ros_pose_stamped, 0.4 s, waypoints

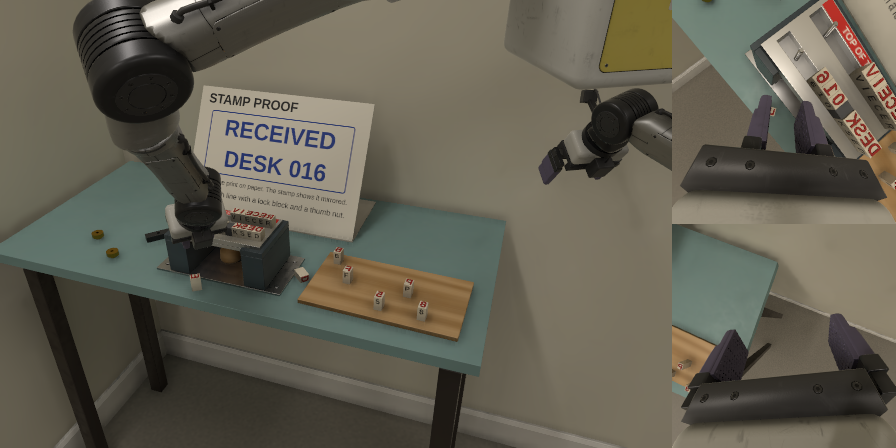R 263 -120 961, 57 0 -82, 0 -100 0, 94. L 320 581 872, 62 13 -78, 22 -97 1, 29. Base. Camera -592 498 1422, 84 -17 -52, -19 -98 0
right_pose: {position: {x: 0.2629, y: -0.1204, z: 0.9611}, orientation: {x: -0.953, y: 0.002, z: -0.301, w: 0.000}}
right_gripper: {position: 0.0940}
left_pose: {position: {x: 0.3202, y: 0.5814, z: 0.8720}, orientation: {x: -0.936, y: -0.108, z: -0.333, w: 0.031}}
left_gripper: {position: 0.0292}
base: {forward: 0.0000, left: 0.0000, turn_left: 0.000}

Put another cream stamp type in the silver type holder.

right_pose: {position: {x: 0.2621, y: -0.1203, z: 0.9610}, orientation: {x: -0.953, y: 0.002, z: -0.301, w: 0.000}}
left_pose: {position: {x: 0.3014, y: 0.5930, z: 0.8172}, orientation: {x: -0.923, y: -0.046, z: -0.381, w: 0.021}}
base: {forward: -0.0002, left: -0.0002, turn_left: 0.000}
